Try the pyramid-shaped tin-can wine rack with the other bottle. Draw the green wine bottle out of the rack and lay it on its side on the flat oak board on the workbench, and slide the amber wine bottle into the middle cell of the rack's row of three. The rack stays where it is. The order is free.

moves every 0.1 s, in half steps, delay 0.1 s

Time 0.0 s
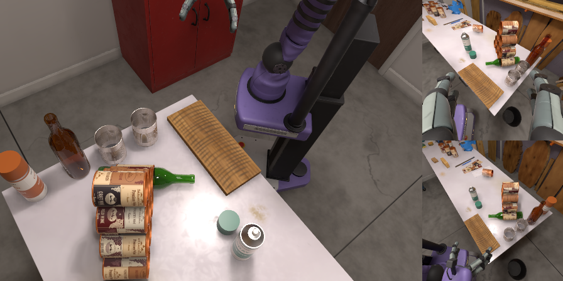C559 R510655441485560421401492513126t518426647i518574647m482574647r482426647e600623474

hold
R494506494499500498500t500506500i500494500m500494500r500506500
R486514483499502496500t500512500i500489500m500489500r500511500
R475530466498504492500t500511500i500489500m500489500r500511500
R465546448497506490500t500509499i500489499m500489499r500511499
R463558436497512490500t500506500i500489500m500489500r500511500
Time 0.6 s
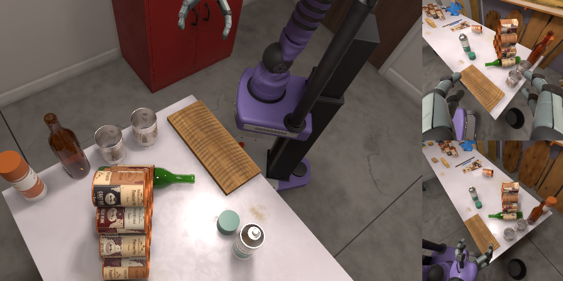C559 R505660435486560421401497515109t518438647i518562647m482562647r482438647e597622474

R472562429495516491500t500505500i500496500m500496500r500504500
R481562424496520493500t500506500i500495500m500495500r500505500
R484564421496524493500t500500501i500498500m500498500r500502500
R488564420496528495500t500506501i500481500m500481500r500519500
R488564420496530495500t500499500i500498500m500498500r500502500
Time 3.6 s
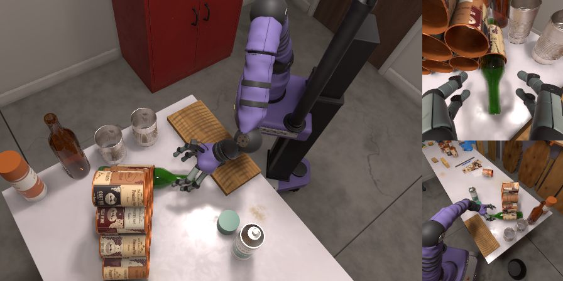C559 R496729358429570492498509600088t518448647i518552647m482552647r482448647e547636429

R501500497
R503498497
R502498499
R497500503
R495502504t500504500i500498500m500498500r500503500
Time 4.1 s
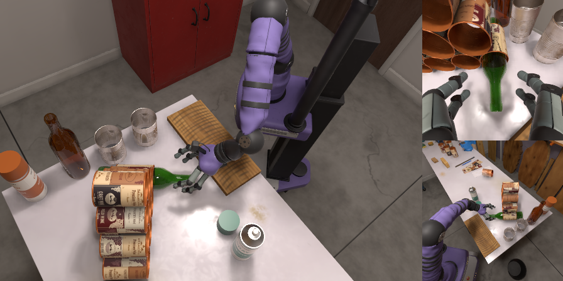C559 R497729357429570492497509600088t518448647i518552647m482552647r482448647e548636429

R490506501t500505500i500495500m500495500r500506500
R484514501t500517499i500476499m500476499r500524499
R474528498500498500500t500501500i500497500m500497500r500502500
R465538496t500511499i500482498m500482498r500517498e482518483
R463538497500498500500t500492500i500510500m500510500r500490500
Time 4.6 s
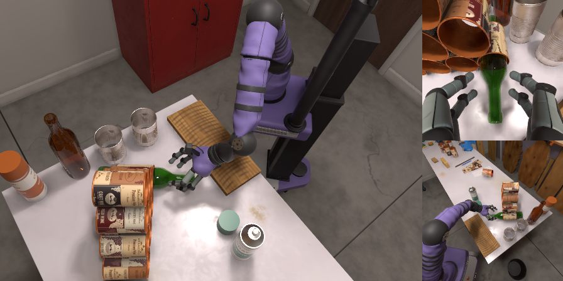C559 R492734357429570492497509600066t518458646i518540647m482540647r482460647e545638428

R470534497500496500500
R477526499
R485518498
R491512499
R493506498r500499500
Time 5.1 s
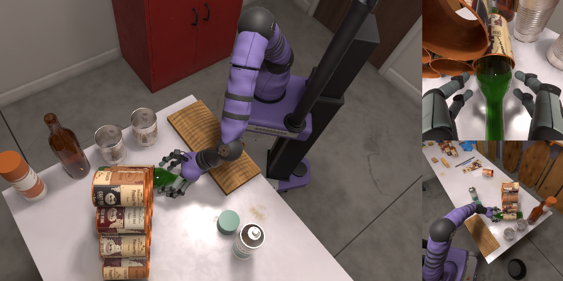C559 R485742356430570491495508600080t518452646i518548647m482548647r482453647e540643424

R496502499
hold
hold
Rt500503500i500498500m500498500r500503500
Rt500509500i500492500m500492500r500509500
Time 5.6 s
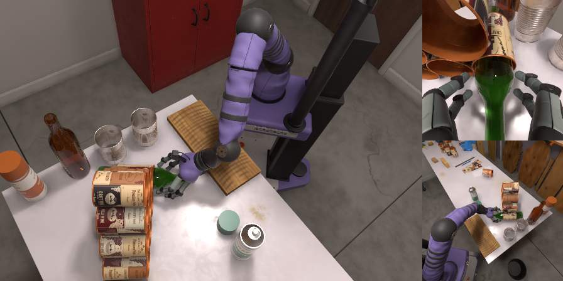C559 R484742356430570491495509600080t518452646i518548647m482548647r482453647e539644423

Rt500501500i500499500m500499500r500502500
Rt500511500i500484499m500484499r500516499
Rt500522496i500466493m500467493r500532493
Rt500536490i500448482m500450482r500549482
Rt500534489i500449480m500460483r500539483
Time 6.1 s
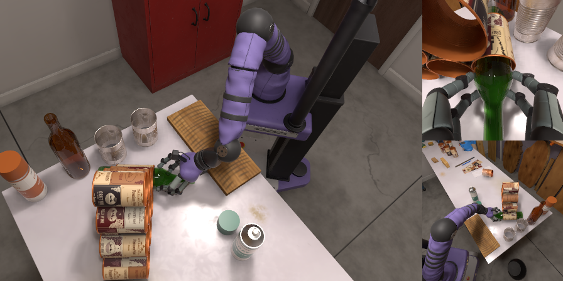C559 R484742356429570491495509600064t518461646i518541647m482526645r482475644e540643423

Rt500527493i500458487m500476492r500522492
Rt500520496i500467492m500487496r500512497
Rt500512498i500478496m500497499r500501500
Rt499506500i500487499m500505501r500493502
R504500499t499501500i500493500m500510502r500488502
R513500500t499500500i500495500m500512502r500487502
R525498499t500499500i500496500m500509501r500492501
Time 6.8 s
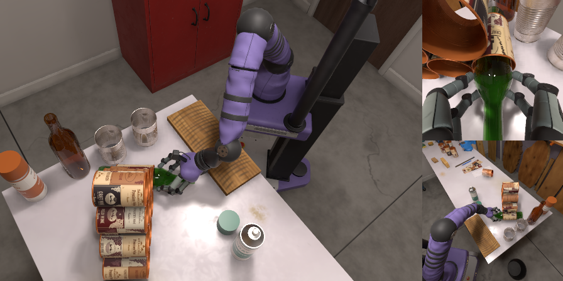C559 R484742356429570491495509600066t518460646i518542647m482532646r482468646e540643423

R540498500t500504499i500490499m500499499r500502499
R548498500t500513498i500478496m500484496r500517496
R542498500t500525495i500462490m500467491r500532490
R532498501t500523495i500466491m500473492
R517498501t500507499i500489499m500499500r500502500
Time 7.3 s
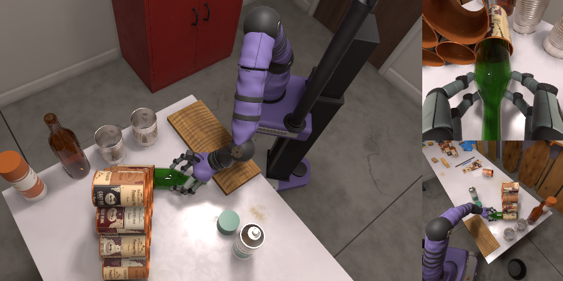C559 R495742356429570490495509599062t518462646i518540646m482525644r482475644e544641423

Rt500498500i500502500m500511502r500491502
Rt500497500i500503500m500512502r500490502
Rt500496500i500503500m500510501r500490501
Rt500496500i500503500m500507500r500493500
Rt500494500i500506500m500509500r500491500
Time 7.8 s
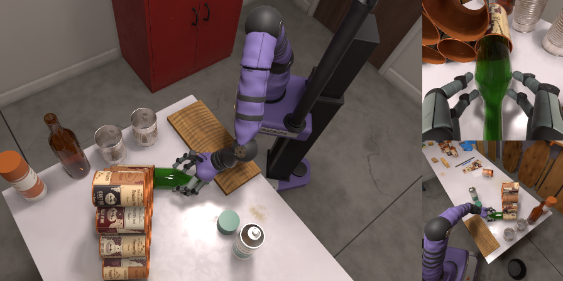C559 R496742356429570490495509600070t518458646i518544647m482536646r482465646e545641423

Ri500506500m500510500r500489500
Ri500504500
Ri500499500
R498500501i500498500
R487500500m500501501
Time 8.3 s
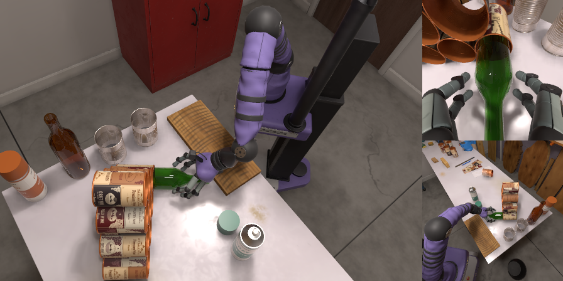C559 R496742356429570491495509600080t518453646i518549647m482546646r482454646e545641423

R475498499
R462498499
R456496499t500503501i500497500m500497500r500504501
R460498500t500505501i500495500m500495500r500506501
R470498499i500495500
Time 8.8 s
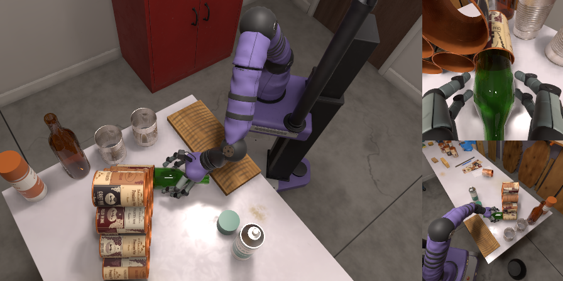C559 R487741356430570491495508600076t518454647i518546647m482546647r482455647e541642424

R485500500t500504500i500495500m500495500r500505500
Rt500504500i500499500m500500499r500505500
Rt500504500i500501500m500501500r500505500
R499498498t500505500i500501500m500501500r500500499
Rt500505500
Rt500505500r500499500
Rt500507498i500488499m500488499r500512498
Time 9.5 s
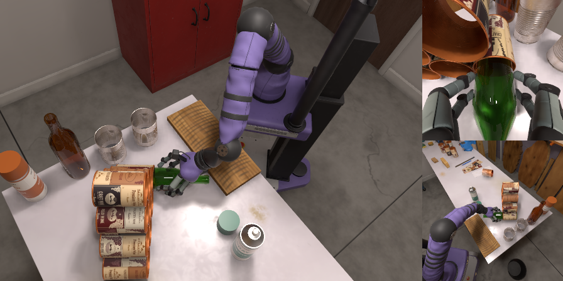C559 R484741356430570491495509600066t518463647i518545647m482545647r482460646e540643424

Rt500522494i500466493m500466493r500533492
R506498500t500535487i500448482m500448482r500549480
R515498500t500538485i500445478m500445478r500552476
R527496500499500503500r500551477
R539496503499500504500t500536486
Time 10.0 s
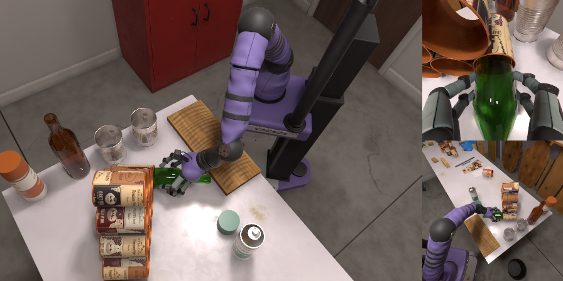C559 R486741356429570491495509600061t518465646i518542646m482542646r482465646e540643424

R549496504r500550477
R557496501501500502500
R563494501
R566492503499500498500
R561486502500500494500
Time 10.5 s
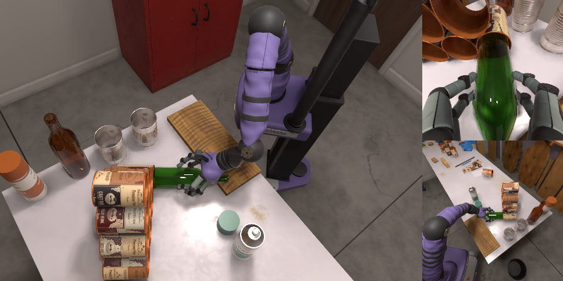C559 R501741356428569490495509599061t518465646i518542646m482542646r482465646e547640423

R559480503501500491500
R559478503501500491500
R557478501500500492500
R555480502501500497500
R553482502502500506500
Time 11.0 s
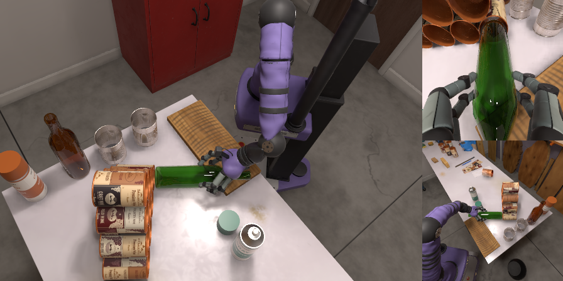C559 R517736357434575490496509599061t518465646i518542646m482542646r482465646e553636426

R542488502500500508500
R525492501500500506500
R511494501499500504500
hold
hold
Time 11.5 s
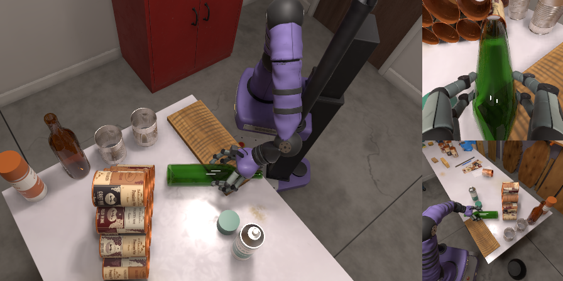C559 R525734358431572490495509599061t518465646i518542646m482542646r482465646e557635426

hold
R501490504499506503500
R503482510499512504500
R506470519498518507500
R507462529498526507500
R505460538498530507500
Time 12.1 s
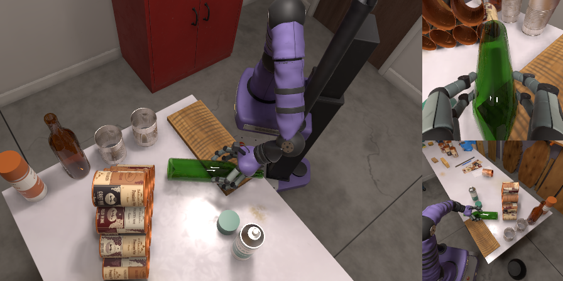C559 R526730360429570496504510599061t518465646i518542646m482542646r482465646e559634426

R503466545498532507500
R501472550497534505500
R499478551497534505500
R497486551499534504500
R497494551501534504500
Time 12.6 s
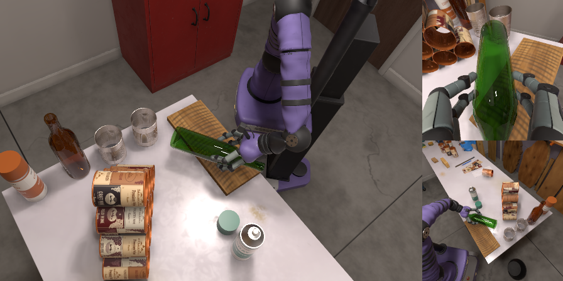C559 R526722373428567516533514593061t518465646i518542646m482542646r482465646e562631430

R494500550501534504500
R494506548501532502500
R495512544501532502500
R495516539500534500500
R497522530500532500500
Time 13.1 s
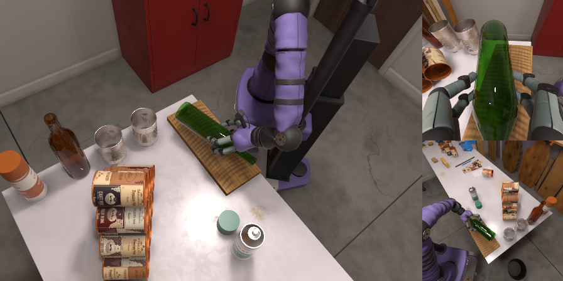C559 R525723388435566538561515578061t518465646i518542646m482542646r482465646e560632430

R497526524500528500500
R498530513499520498500
R498532507501514497500
R499528504
R501524502
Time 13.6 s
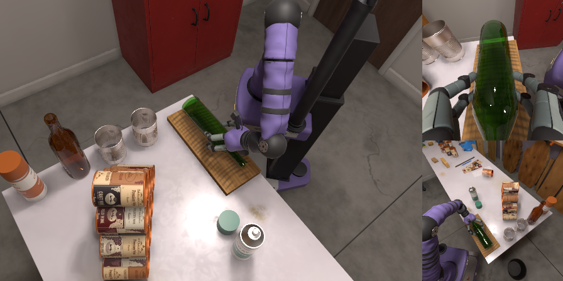C559 R524731394447567552578514561061t518465646i518542646m482542646r482465646e555636425

R502516499501500502500
R502512499
R502506499
R500504500500500500500t500528492i500457487m500457487r500540486
Rt500510498i500484498m500484498r500515497
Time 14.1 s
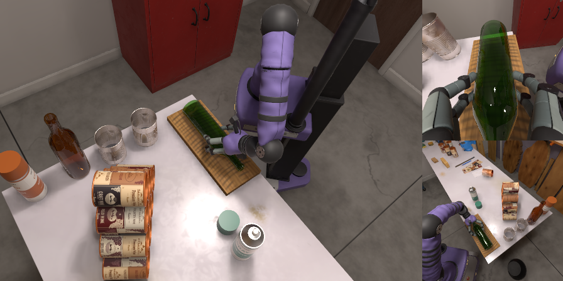C559 R524736394447567552578514560061t518465646i518542646m482542646r482465646e554638422

Rt500499500i500500501m500500501r500500501
Rt500499500i500501500m500501500r500499500
Rt500499500i500501500m500501500r500499500
Rt500498500i500501500m500501500r500499500
Rt500493500i500504500m500505500r500493500
Rt500488500i500509500m500509500r500488500
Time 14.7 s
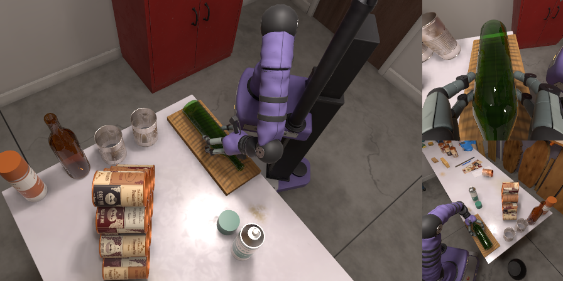C559 R524737394448567552578514560068t519462646i518546647m482545647r482462646e554638422

Rt500491500i500507500m500506500r500490500
Ri500502500m500501500r500495500
Ri500498500m500497500
Ri500496500
hold
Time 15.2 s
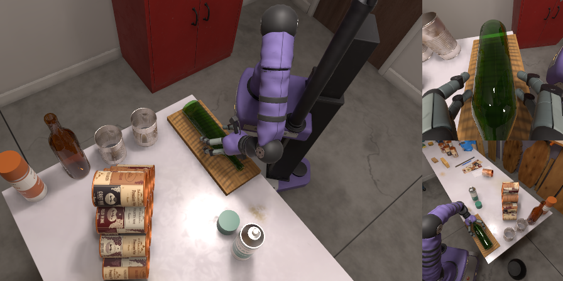C559 R524737394447567552578514560083t519452646i518551647m482550647r482452646e554638422

hold
Rm500499500
hold
R500494500t500494500i500506500m500506500r500493500
R502486499t500493500
R503472497
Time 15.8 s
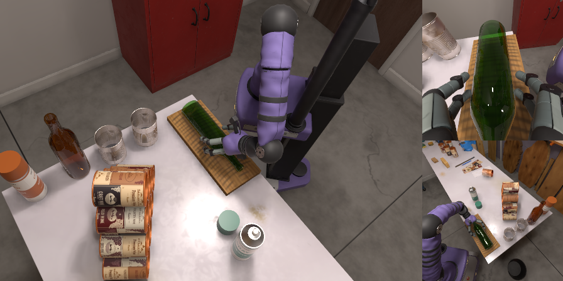C559 R524736394447567552578514560083t519451646i518549647m482549647r482451646e554638422

R505456494
R503444495500498500500
R498438494499496498500
R484434495501490497500
R467432494503480497500
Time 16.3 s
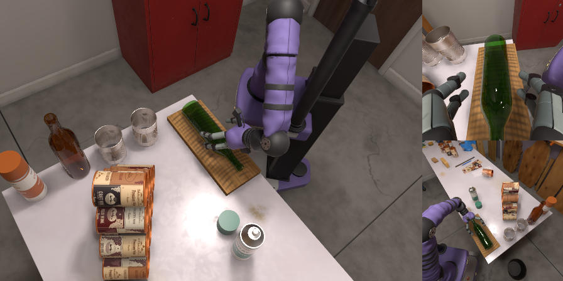C559 R524724392447568551577514562093t519445646i518554647m482554647r482445646e557633428

R451434492503474495500
R437438492503470497500
R426442489506468498500
R419450487506468500500
R411458483506466500500
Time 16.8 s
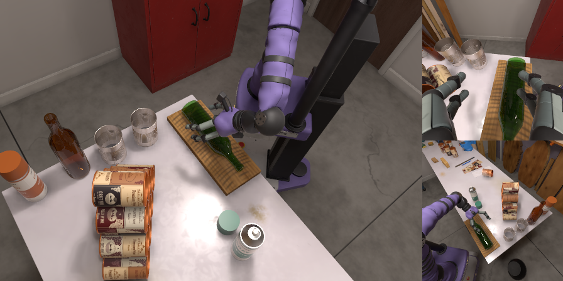C559 R509706389438568539560509579094t519445646i518554647m482555647r482445646e559628439

R409464482507466502500
R406470481506466505500
R406478481506466506500
R406486479504468507500
R402492476504468507500
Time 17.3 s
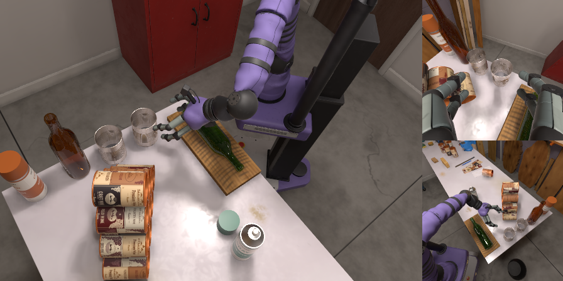C559 R483696384427565522532504595094t519445646i518554647m482555647r482445646e556628443

R402496476503468510500
R404502475503468510500
R406506473503470510500
R406510473501470510500
R408514472499470511500
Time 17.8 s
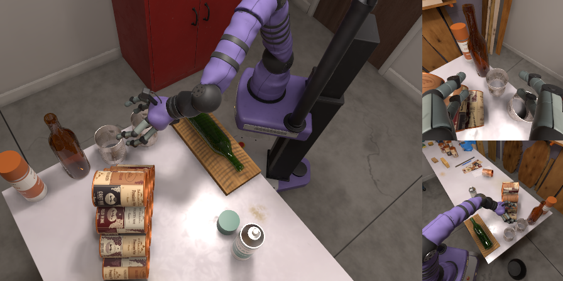C559 R456695376419558502503501600094t519445646i518554647m482555647r482445646e546631443

R411516471499470511500
R425516475499476511500
R450512482498482507500
R474508489497490505500
R491504497499496503500
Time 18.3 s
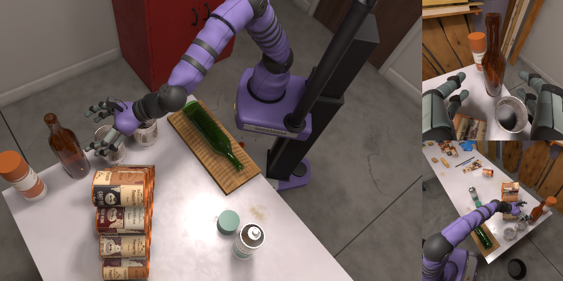C559 R434698368416551482479500598094t519445646i518554647m482555647r482445646e535637441

hold
hold
hold
R490504501
R478510503t500505500i500497500m500497500r500503500
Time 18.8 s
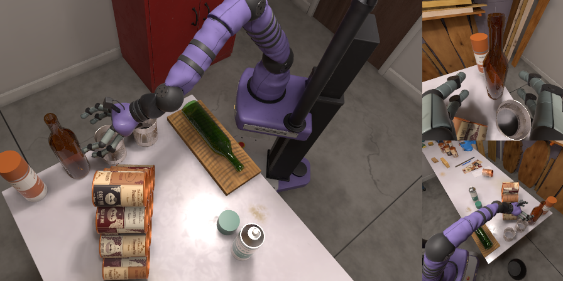C559 R433699368416550481477500597094t519445646i518554647m482555647r482445646e534638441

R462520499500502500500t500508500i500496500m500496500r500505500
R451528496t500516500i500483500m500483500r500517500
R445532492t500499500i500498500m500498500r500502500
R445530492t500508500i500484499m500484499r500517499
R457524490t500494500i500506500m500506500r500494500
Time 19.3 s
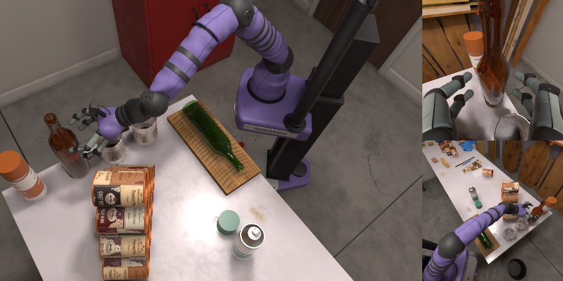C559 R422705367416550482478500598072t519456646i518544647m482544647r482456647e526645438

R470516492t500497500i500498500m500498500r500502500
R484510495t500495500m500496500r500503500
R489506499i500500499m500495500r500505500
R496502499i500501500m500501500r500505500
Rt500509500i500489499m500489499r500511499
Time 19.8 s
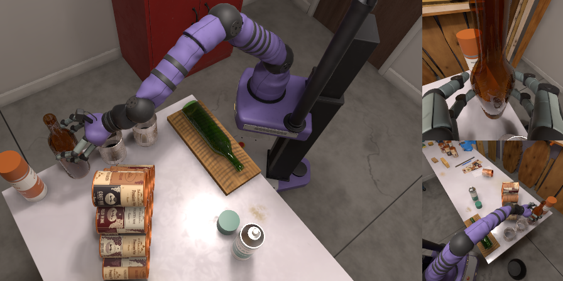C559 R414709365415550481478500598077t519451647i518544646m482542647r482458647e520651435

Rt500525497i500467494m500467493r500532493
Rt500538491i500449482m500449481r500549481
Rt500536489i500447478m500446477r500555476
hold
Rm500447478r500554477
Rt500534490
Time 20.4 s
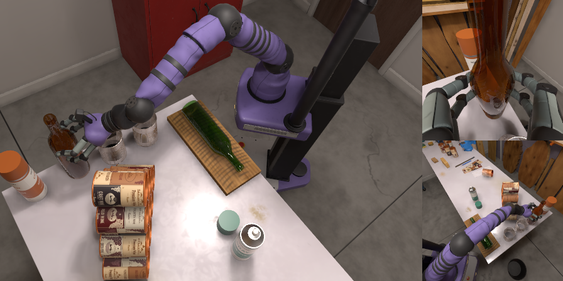C559 R414710365416550481478500598063t519461646i518540646m482540646r482460646e520651435

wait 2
R499490498
R499478498
R500454500
R503438501
R502432499503498503500
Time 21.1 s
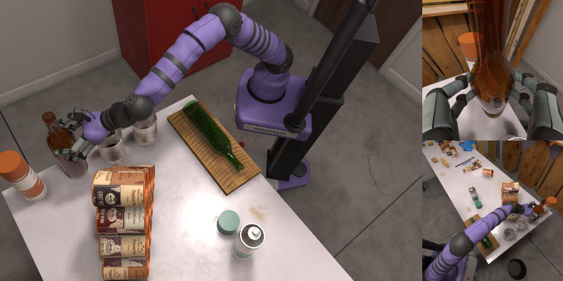C559 R414705365416550481478500598063t519461646i518540646m482540646r482460646e520650436

R503432495506492505500
R509436489513486507500
R514442483518480511500
R521446481521476514500
R530450482523476514500
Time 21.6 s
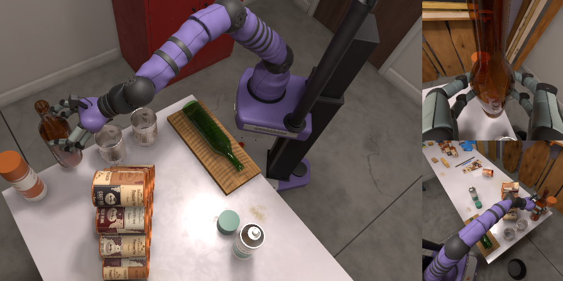C559 R416688362415547477469489594063t519461646i518540646m482540646r482460646e523646439

R541452483523476512500
R550458485523476512500
R557462489523476514500
R565468488523474512500
R574472490523474512500
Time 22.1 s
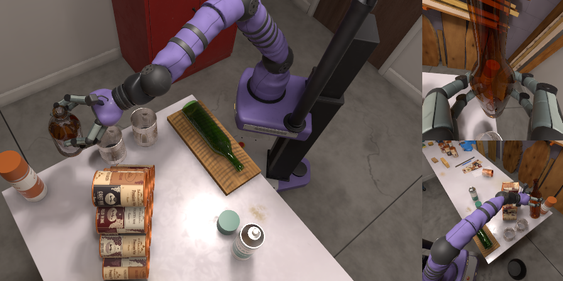C559 R427676357416543467451464579063t519461646i518540646m482539646r482460646e531639444

R582478494523476514500
R590484493523476514500
R594488492524476511500
R598494493524478511500
R603500493523478512500
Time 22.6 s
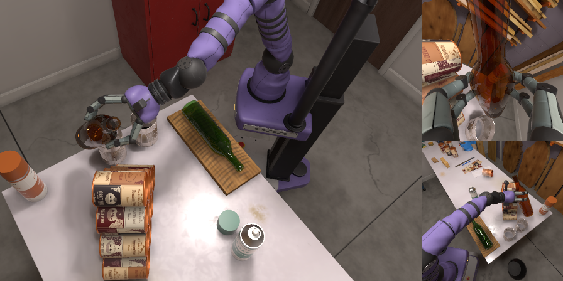C559 R451671355420541456440442555063t519461646i518539646m482539646r482460646e546629451

R603506495523476512500
R603510495524478511500
R605514495525478513500
R606520492525478513500
R604524491523478512500
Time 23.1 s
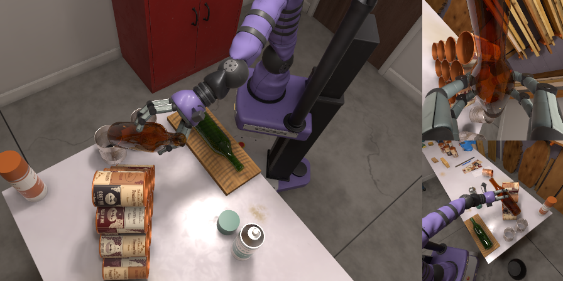C559 R480673353425542448439425527063t519461646i518539646m482539646r482460646e563623457

R600528490523478512500
R597534489525476513500
R591538489525476513500
R583540485525478513500
R578542482524478516500
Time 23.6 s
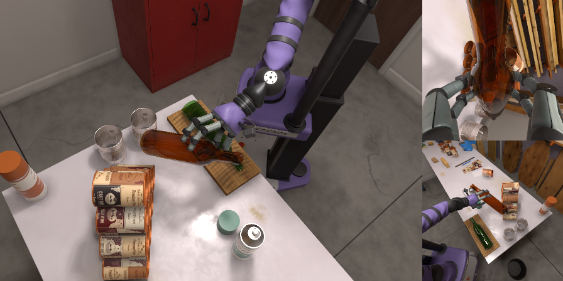C559 R510684350433546442448415493063t519461646i518539646m482539646r482460646e574621459

R571546478524476516500
R562548477523476514500
R551550474523478514500
R542552472526478515500
R530552470526476515500
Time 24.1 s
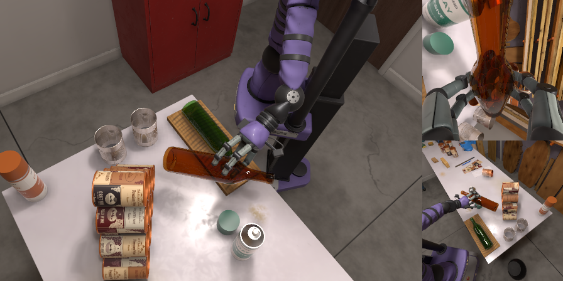C559 R527696344439550439463413466063t519461646i518539646m482539646r482460646e569622454

R522552468524476516500
R512554465524476516500
R503554461523476514500
R491552459521476514500
R483550459521478514500
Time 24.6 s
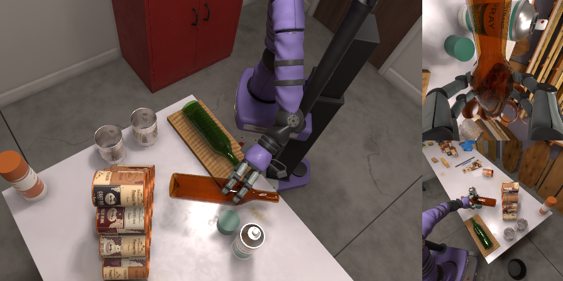C559 R532712335446556438486421441063t519461646i518539646m482539646r482460646e557628440

R477540467517482514500
R474528477511486509500
R479512488506492505500
R486502496
R494498502501500502500
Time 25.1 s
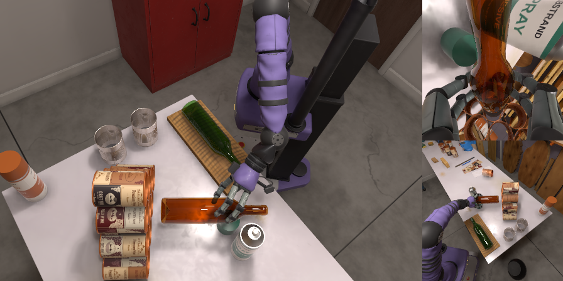C559 R526723326450560438503429429063t519460646i518539646m482539646r482460646e548635431

R499496503
hold
R503496501499500503500t499534490i501449479m501448478r501554477
hold
hold
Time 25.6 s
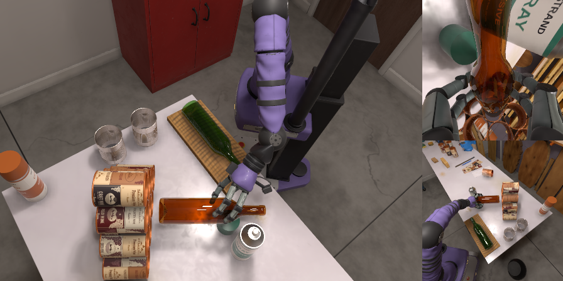C559 R525723326450560438503429429063t519460646i518539646m482539646r482460646e548635431

hold
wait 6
R497496503i501449479m501448478r501554477
R495496506i501449479m501448478r501554477
R492494509i501449479m501448478r501554477
R488494508i501449479m501448478r501554477
